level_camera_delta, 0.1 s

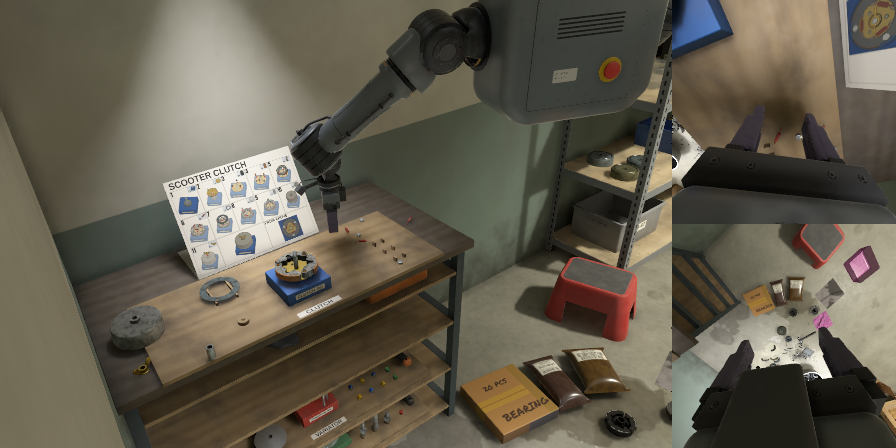R 815 539 1646, 0 100 0, 98 0 21, 94. L -66 802 1382, 1 100 0, -8 0 100, 54. Base. Camera 899, -3 50 86, 100 7 0

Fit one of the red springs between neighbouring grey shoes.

R500500500500500500500 L523520545500484501500 B500500500
